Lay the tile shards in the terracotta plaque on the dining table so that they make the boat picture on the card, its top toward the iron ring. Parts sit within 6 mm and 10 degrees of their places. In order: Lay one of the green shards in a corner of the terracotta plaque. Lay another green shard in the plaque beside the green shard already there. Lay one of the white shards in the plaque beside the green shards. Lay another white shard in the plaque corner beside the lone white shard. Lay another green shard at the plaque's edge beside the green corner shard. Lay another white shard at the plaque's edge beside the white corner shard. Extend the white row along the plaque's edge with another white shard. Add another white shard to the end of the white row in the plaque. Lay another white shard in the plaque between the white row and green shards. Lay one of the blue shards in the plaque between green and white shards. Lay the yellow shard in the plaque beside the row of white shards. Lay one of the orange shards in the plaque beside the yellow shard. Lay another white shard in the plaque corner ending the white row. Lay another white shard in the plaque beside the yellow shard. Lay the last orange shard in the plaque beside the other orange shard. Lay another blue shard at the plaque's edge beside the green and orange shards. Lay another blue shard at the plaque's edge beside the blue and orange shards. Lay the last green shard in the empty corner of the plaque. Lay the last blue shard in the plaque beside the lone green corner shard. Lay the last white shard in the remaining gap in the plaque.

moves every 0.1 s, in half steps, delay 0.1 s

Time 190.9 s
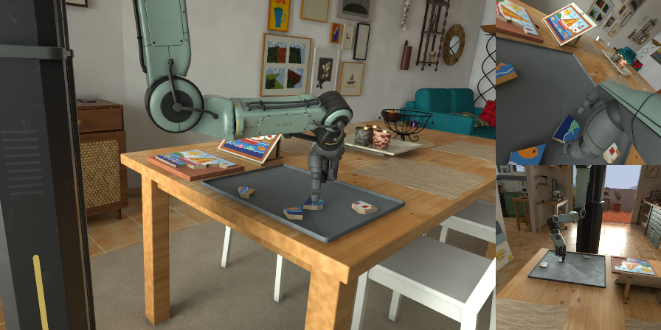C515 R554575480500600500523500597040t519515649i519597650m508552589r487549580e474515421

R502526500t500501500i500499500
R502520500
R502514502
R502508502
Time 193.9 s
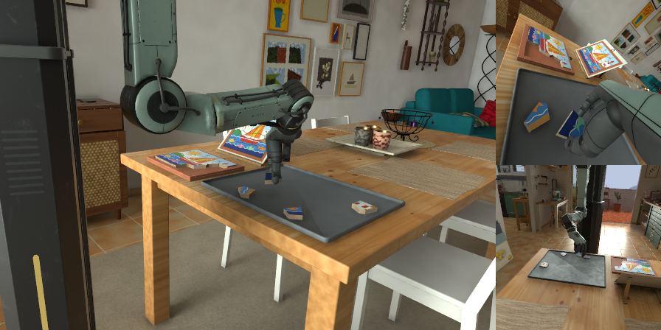C515 R523569500501600504488496599031t519521649i519589650m508554576r487551567e465515417

R394504570507464505500
R394504570507464505500
R394506570507464505500
R394508570505464505500
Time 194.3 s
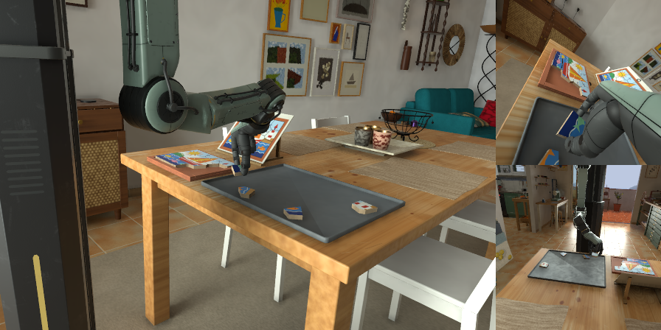C515 R496569517498600508458492591031t519521649i519589650m508554576r487551567e467515419

R394510570505464505500
R392510572505464505500
R396512570505466507500
R411512561505470507500
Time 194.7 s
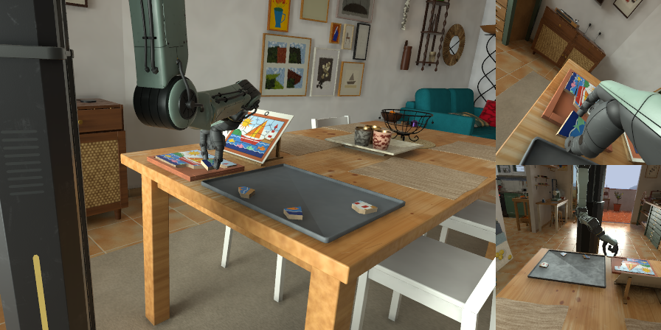C515 R474570530494599508438490578031t519521649i519589650m508554576r487551567e470515427

R427512550505476505500
R451510534505484503500t500512498r500501500
R471506521503490504500
R487504510
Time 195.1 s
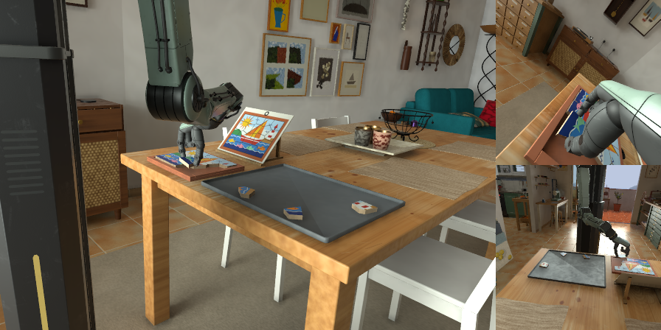C515 R458572541490599509425486565031t519521649i519589650m508554576r487551567e471513438

R499502506500498502500
hold
hold
R504510499
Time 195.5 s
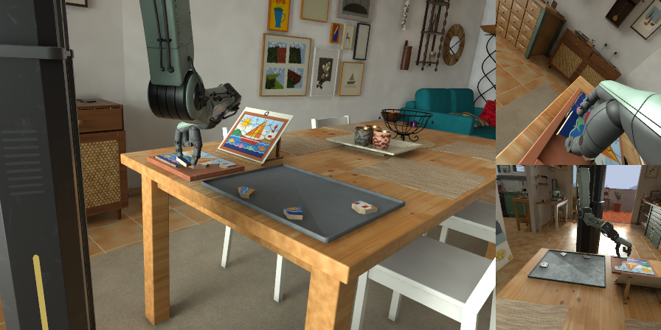C515 R456572543488599509424485563031t519521649i519589650m508554576r487552567e472513440

R506518497502500500500
R504520497
R502520500
R502518502
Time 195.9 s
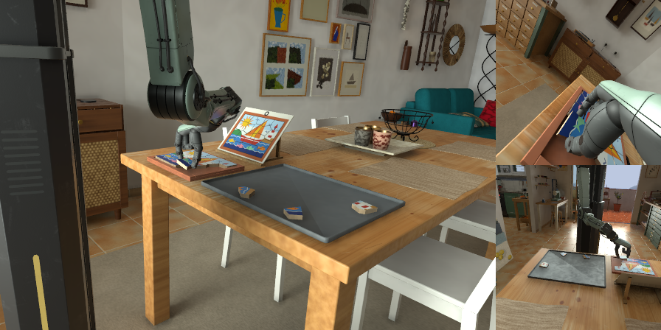C515 R456575542489599510424485563031t519521649i519589650m508554576r487552567e471513439

R502514502
R500510502
R496506503
hold
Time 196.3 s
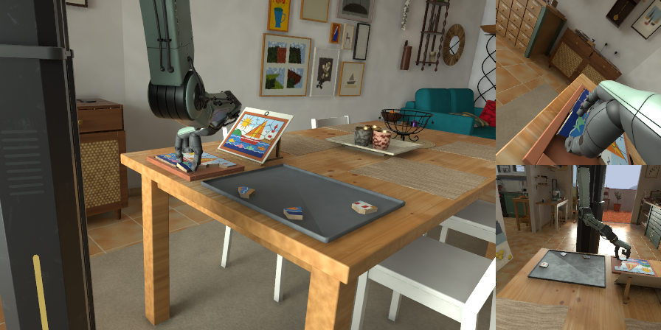C515 R456577542488599510424485563031t519521649i519589650m508554576r487552567e472513440

hold
hold
R502504502t500506499i501494499
Rt500499500i500499500
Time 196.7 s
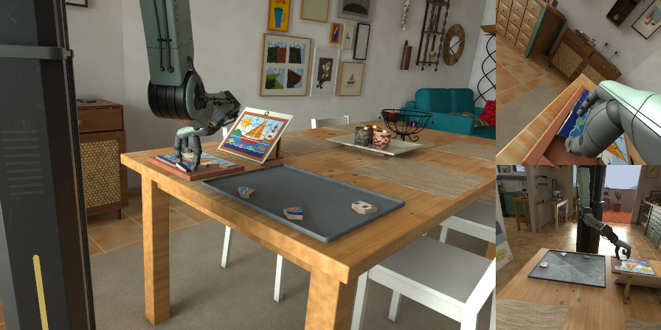C515 R456577542489599510424485563031t519521649i519589650m508554576r487552567e471513440

Ri500501500
Ri500501500
Rt501500500i500501500
Rt500499500i500501500
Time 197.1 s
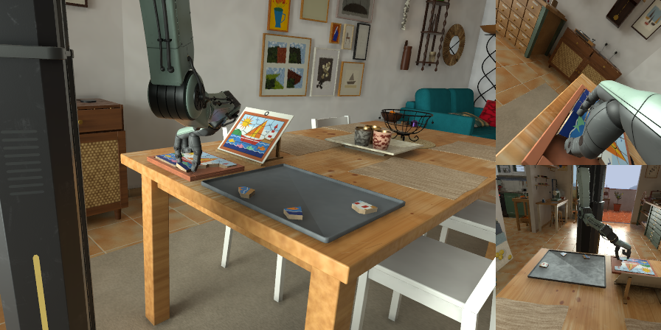C515 R456577542488599510424485563034t519519649i519591650m508554576r487552567e471513440

Rt500496500i500504500
Rt500497500
Rt500499500m500499505r500498505
hold
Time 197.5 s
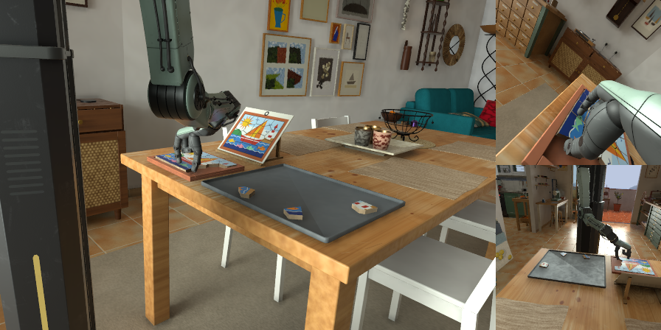C515 R456577542489599510424485563038t519517649i519594650m508554577r487551568e471513440

R502500500
R504492499
R513484492498502500500m500499504r500499503
R527476477498506500500t500501500m500499506r500499505
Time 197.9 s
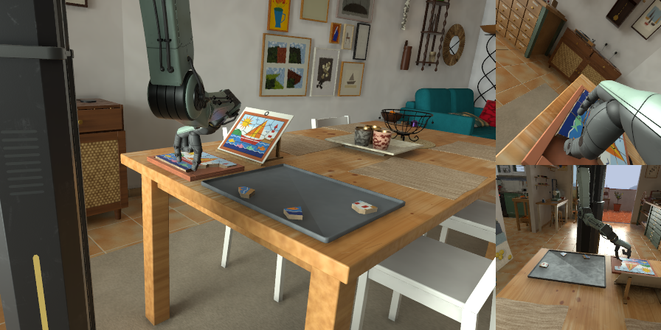C515 R457575541489599510424485563037t519517649i519594650m508553582r487550573e471513439

R544474460498510500500m500500507r500499506
R562478443498514498500
R575486429497518496500r500500503
R588492419495520497500m500500501
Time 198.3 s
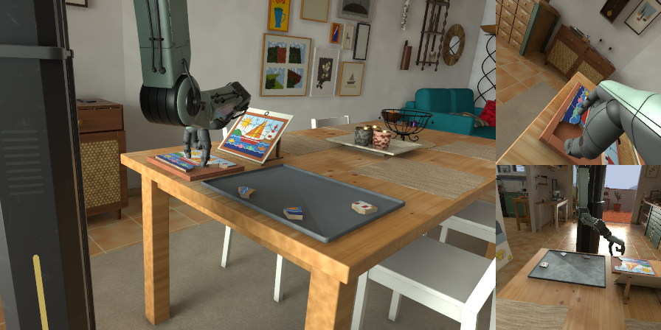C515 R467570532490599510430486570036t519518649i519594650m508553588r487549578e471514431

R593496414495520497500
R593498412495522495500
R593500414493522495500m500500501
R592502416493520497500
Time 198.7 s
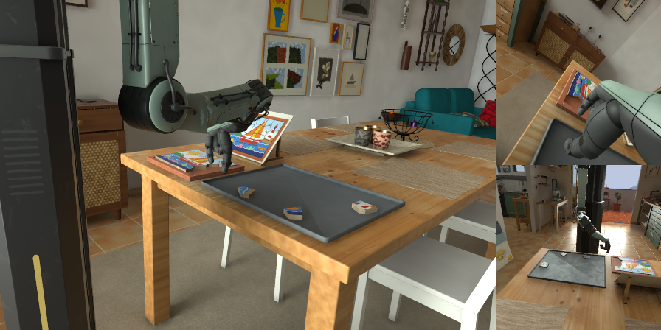C515 R489568510494599509443489582036t519518649i519594650m508552589r487549580e464515415

R590506416493520497500
R590508418491520495500
R592508416491520497500
R592508416493520497500
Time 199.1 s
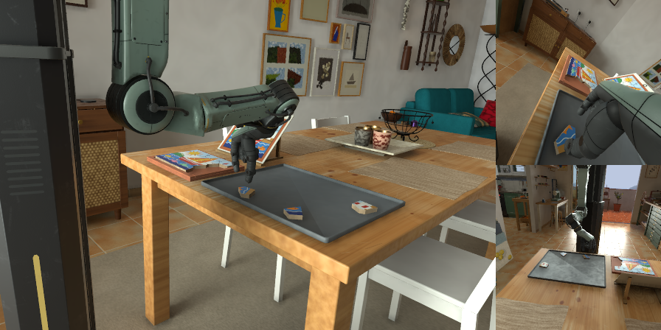C515 R509568490496600506457493590036t519518649i519594650m508552590r487549580e460515414

R592512416493522495500
R594518416491522497500
R592520418491520497500
R579522428491516497500
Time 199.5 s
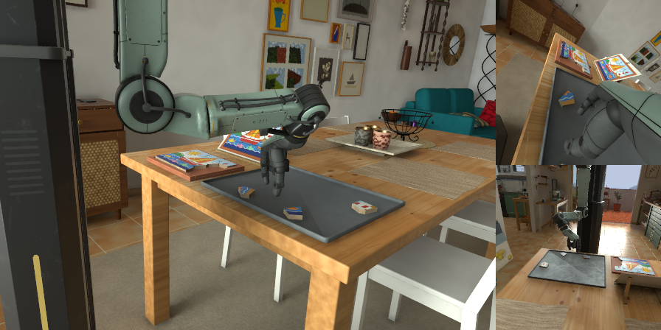C515 R526570474498600504470496595036t519518649i519594650m508552590r487549580e461515417

R562522443494514499500
R544518462496510499500
R527512479495506497500
R513508492
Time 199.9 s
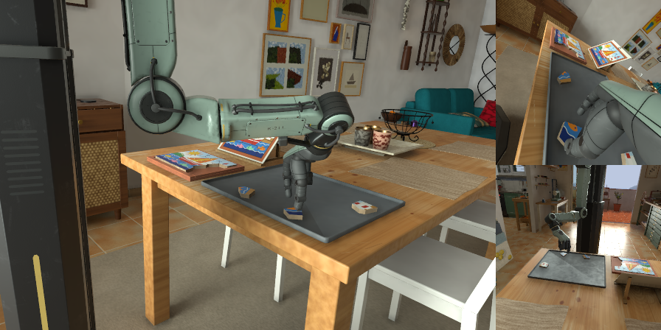C515 R538574462499600501480499598036t519518649i519594650m508552590r487549580e467515419

hold
hold
R502514502
R500524500
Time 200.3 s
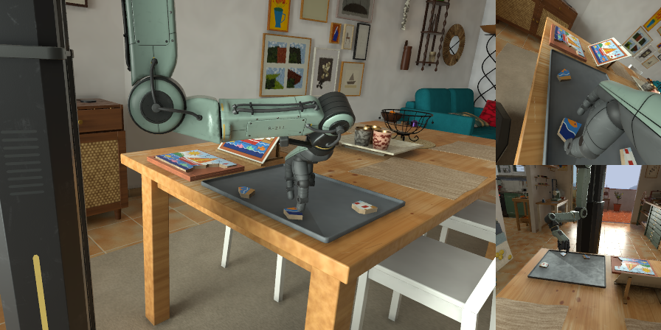C515 R538574462500600500480500598036t519518649i519594650m508552590r487549580e467515419

R500528500
R502526500t500502500i500498500
R502520502t501504500i501496500m500500499
R502514502t500501500i500498500m499500500
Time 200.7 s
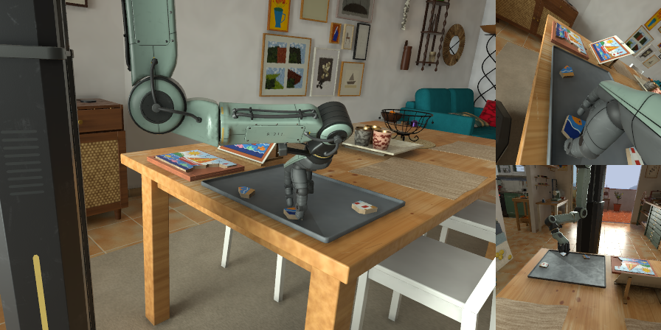C515 R538579461500600500480500598035t519519649i519594650m508552590r487549580e467515419

hold
Rt500499500i500501500
R502504500t500501500i500498500
Rt500505500i500494500
Rt500509500i500491500
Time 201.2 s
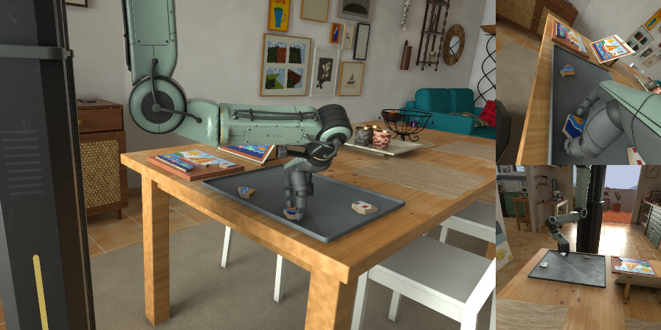C515 R538580461500600500480500598031t519521649i520590650m507552589r487549580e468515419

Rt500506500i500495500
Rt500499500i500498500
Rt500502499i500495499r500500499
Rt501507498i501491498m501500497r500500497
Rt501512498i501489498m501500496r500500496
hold
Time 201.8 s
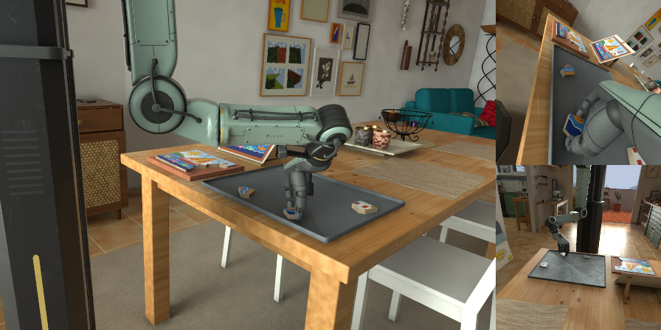C515 R538580461500600500480500598026t519524648i520586650m508552589r487549579e468515419

Ri501490498m500500496r500500497
Rm500500496r500500497
Rm500500496r500500497
Rm500500496r500501497
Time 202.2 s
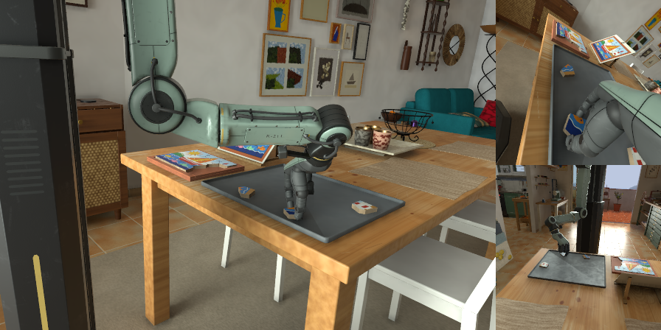C515 R538580461500600500480500598025t520525648i520585650m508552583r487549574e468515419

R502502502m500500496r500501497
R502494502
R499482506m500501497r500501497
R489472522500504500500
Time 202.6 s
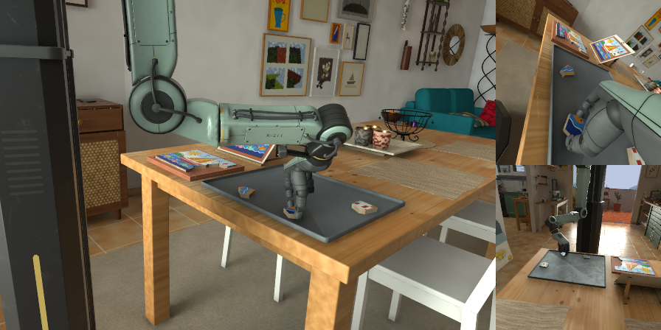C515 R538579462500600500480500598025t520525648i520585650m508552579r487550571e468515419

R476468538498508500500
R459472559498514500500m500501499r500501498
R450478577500518500500
R446486578500520500500
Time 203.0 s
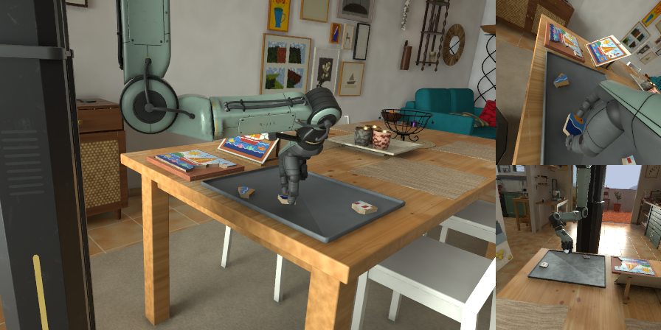C515 R531571472500600498488502599026t520525648i520585650m508554576r487551568e460515416

R447494574500520500500
R447498572500518500500
R447498570500518500500
R446498568500518500500
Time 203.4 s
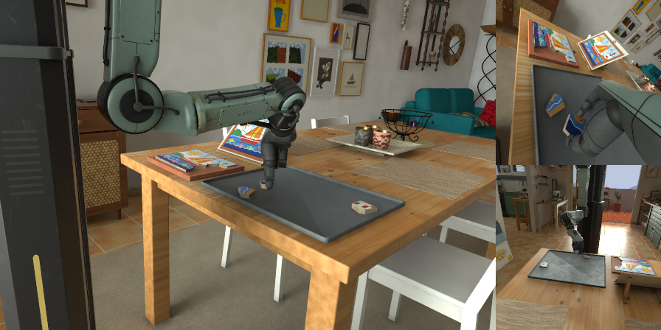C515 R520569487500600496500504600026t520525648i520585650m508554576r487551567e456514412

R446500564500518502500
R445502562500518502500
R445504560500518500500
R443504560500520500500
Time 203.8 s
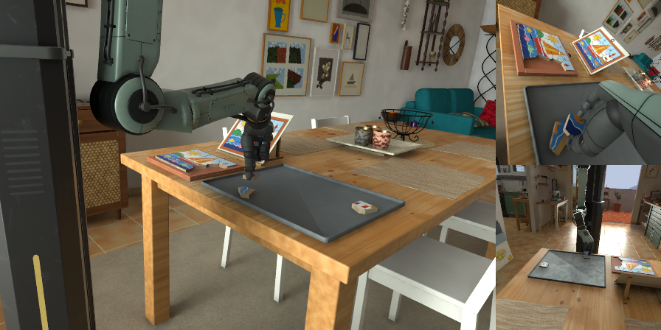C515 R508569501499600495514505599026t520525648i520585650m508554576r487551567e457514407

R441504558500520502500
R438504557500518502500
R434506557500518502500
R431508558498520502500
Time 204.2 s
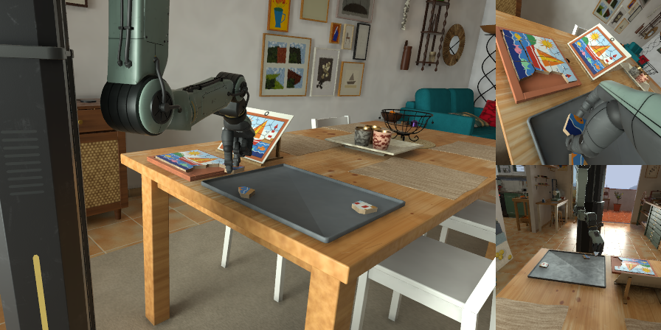C515 R494569514499600494529506596026t520525648i520585650m508554576r487551567e462514408

R426510557498522502500
R420512558498524502500
R422514553498522502500
R432514544498518502500
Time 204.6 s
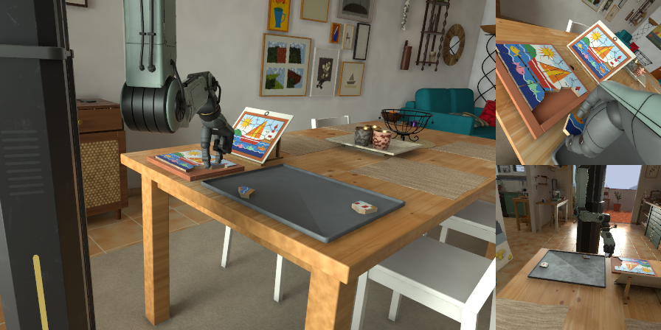C515 R475571528497600492546508588026t520525648i520585650m508554576r487552567e466515420

R448512531498514502500
R467508520500510502500
R484506511500506502500
hold
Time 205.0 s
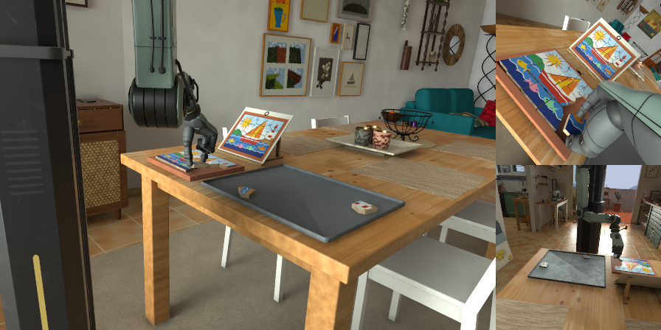C515 R465573534495600492555509583026t520525648i520585650m508554576r487552567e466515426

R500502502
hold
hold
R502510500
R504518499
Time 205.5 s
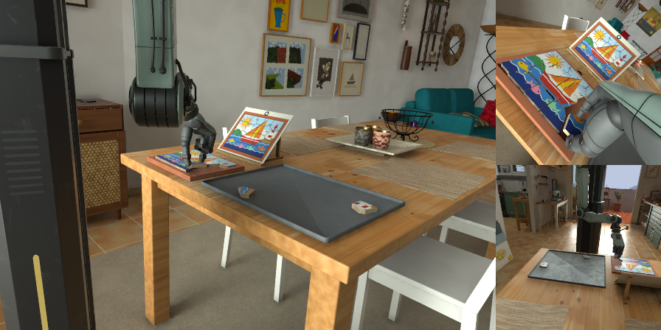C515 R464573534495600492555510583026t520525648i520585650m508554576r487552567e466515426

R504520499
R502518502
R502518502
R502514502
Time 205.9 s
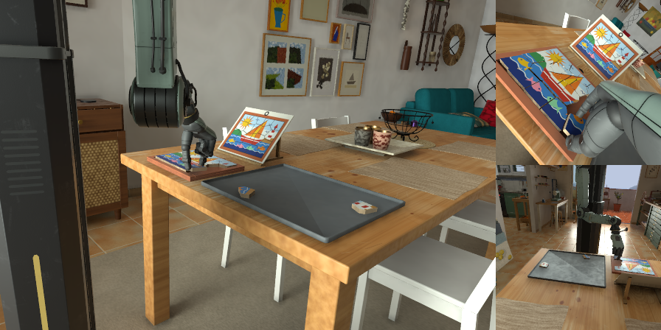C515 R464577534495600492555510583026t520525648i520585650m508554576r487552567e466515426

R500510500
R500506498
R500504498
hold
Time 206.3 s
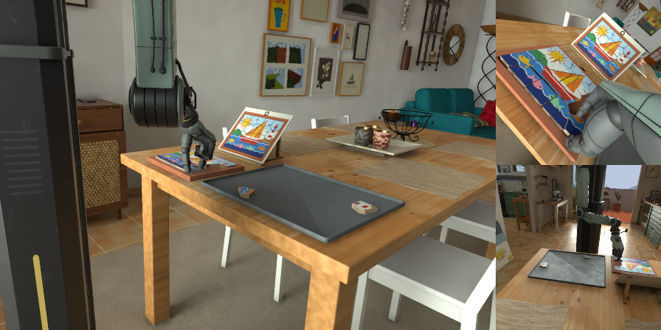C515 R464578534495600492555510583026t520525648i520585650m508554576r487552567e466515426

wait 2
Rt500505499i501495499
Rt500499500i500499500
Ri500501500
hold
Rt500499500i500501500
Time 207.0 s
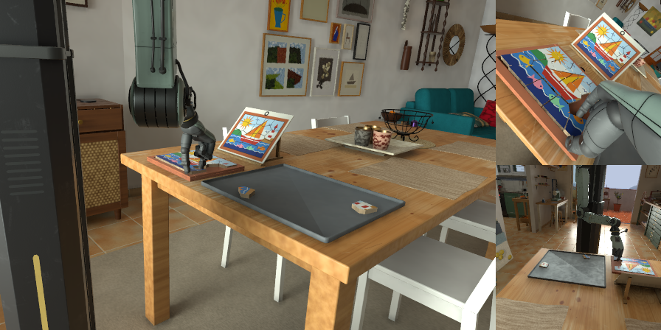C515 R464578534495600492555510583028t519523649i519587650m508554576r487552567e466515426

Ri500501500
Ri500503500m500499505r500498505
Rt500499500i500503500m500498509r500497507
Rm500498509r500497508
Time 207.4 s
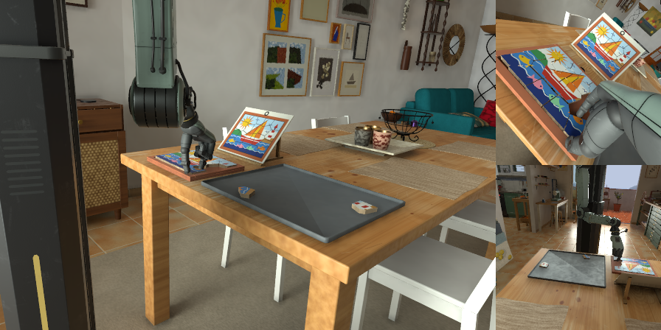C515 R464578534495600492555510583030t519522649i519589650m508553581r487549571e466515426

Ri500501500m500500507r500499507
R502498502t500499500i500501500m500500505r500500505
R504492499r500500504
R511484494500506500500r500500502
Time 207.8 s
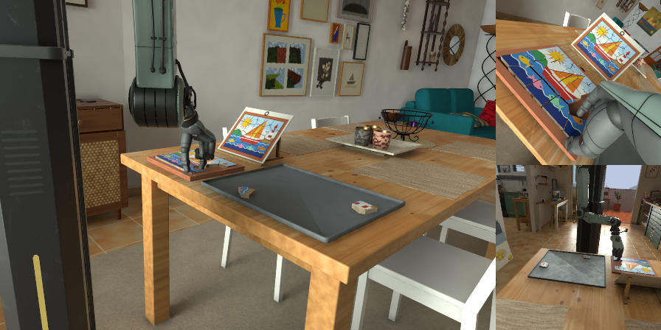C515 R464577534495600492555510583030t519522648i519590650m508552588r487548578e466515426

R521476482502516500500
R537476468502526500500
R553480455502534498500
R566486445501544496500
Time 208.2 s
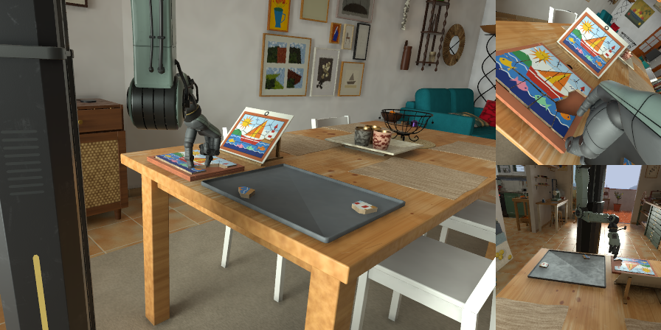C515 R470572528494600494567508574031t519521648i519591650m508552589r487548579e466515422

R575492437501552496500
R578498432501554496500
R580504432501554496500
R580508432501556494500
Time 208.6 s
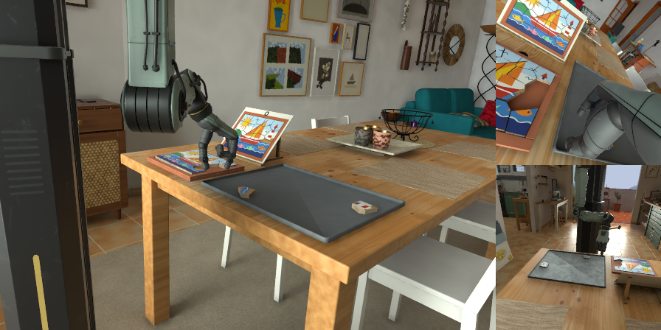C515 R486570514495600499590505543031t519521648i519591650m508552589r487548579e467515414

R580512432499556494500
R573516439499550494500
R562518447499542494500
R546518460497532496500
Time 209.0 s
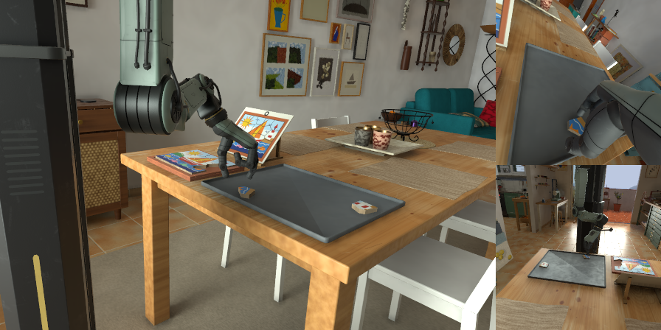C515 R502572500498600501600502505031t519521648i519591650m508552589r487548579e465515409

R532514474497522496500
R518510489497512496500
R508506497
hold
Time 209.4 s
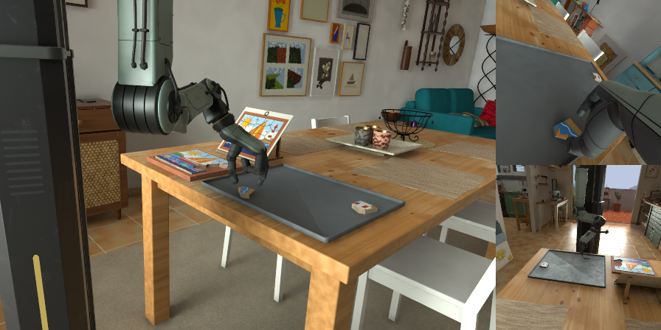C515 R508574495500600500600500490031t519521648i519591650m508552589r487548579e465515409

R502504500500500500500
hold
R502510502
R502520502
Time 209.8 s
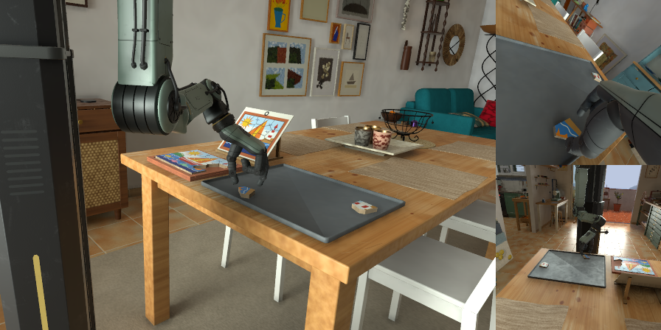C515 R508574494500600500600500490031t519521648i519591650m508552589r487548579e465515409

R502526502
R502528502
R502522502t500502500i500499500
R502516500t501506500i501495500m500500499r500500499
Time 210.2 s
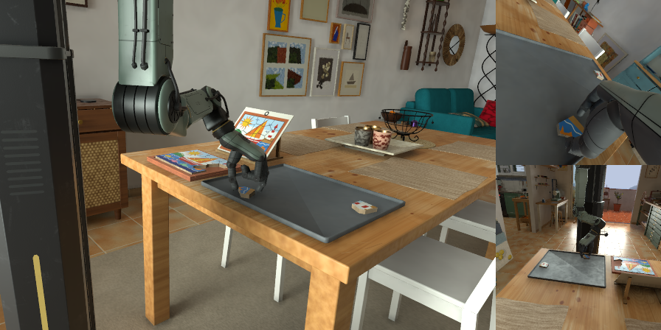C515 R508579495500600500600500490031t519522648i519591650m508552589r487548579e465515410

R502510502t500501500i500499500m499500501r500500501
hold
Rr500500501
R500504500t500501500i500499500
Rt500505500i500495500
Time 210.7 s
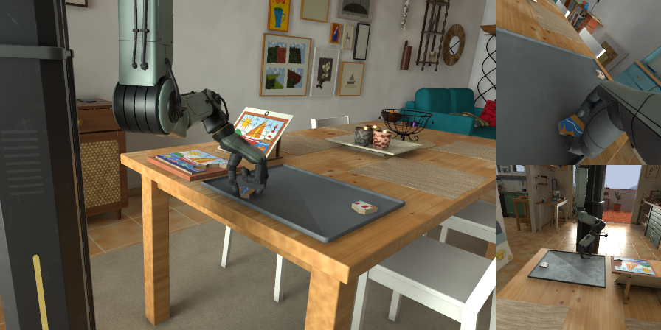C515 R508580495500600500600500490029t519523649i520589650m508552590r487548580e465515410

Rt500509500i500491500
Rt500501500i500499500
Rt500504499i500497499m500500498r500500498
Rt501507498i501493498m501500496r500500496
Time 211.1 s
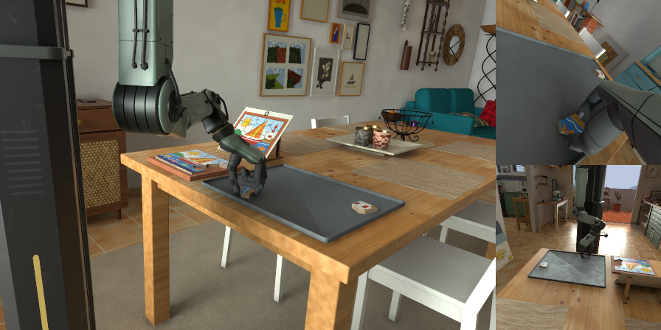C515 R508580495500600500600500490023t519527649i520586650m507552590r487548580e465515410

Rt501510498i501490498
Rm500500496r500500496
Rm500500496r500500497
Rt501509499m500500496r500500497
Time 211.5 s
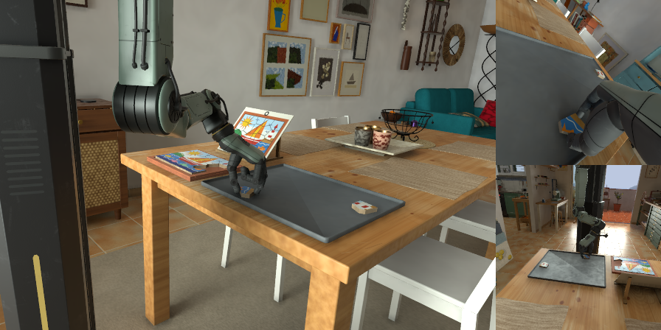C515 R508580495500600500600500490020t520529648i520584649m508552585r487548575e465515410

Ri501491499m500500496r500500497
R502500502m500500496r500501497
R502492502t500510498i501490498m500500496r500501497
R501482504500498502500
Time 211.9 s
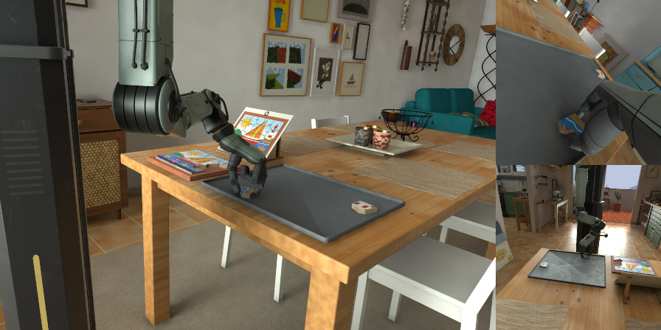C515 R508580495500600500600500490020t520529648i520584650m508552580r487549572e465515410

R491474518500490502500m500501497r500501497
R479468532501480504500
R466470550499470506500
R456476566499462506500m500501499r500502499
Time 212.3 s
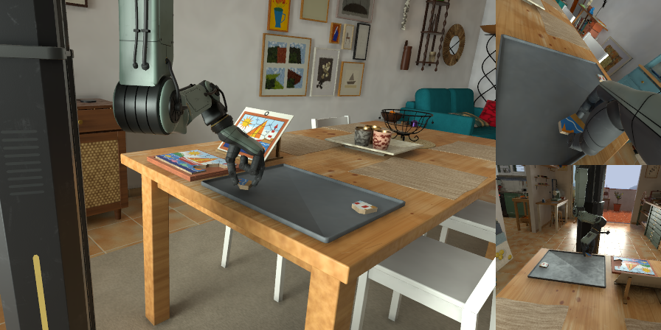C515 R505574498499600501600501498020t519529648i520584650m508553576r487550569e465515410

R448486577499454508500
R441494585498450511500
R438500589498448511500
R438504591498446511500
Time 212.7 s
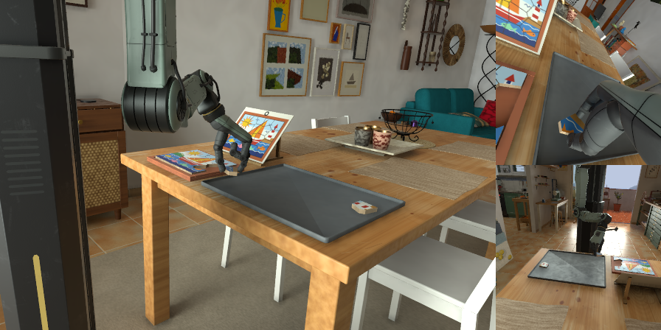C515 R491570517493600497593508536020t519529648i520584650m508554576r487552568e466515420

R438508591496446511500
R439510587495448509500
R446510576497454507500
R457510562497464507500
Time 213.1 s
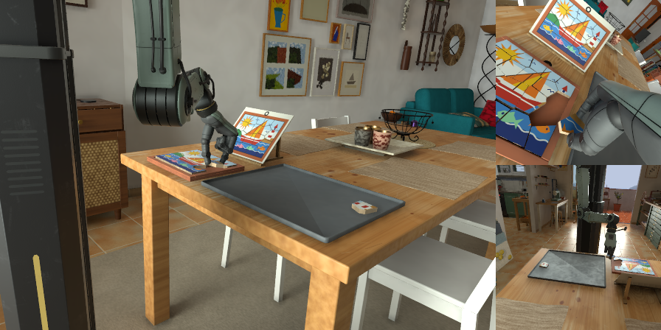C515 R479571534490599490574515566020t519529648i520584650m508554576r487552568e467514431

R473510543499476504500
R484508527499484504500
R492504513
hold
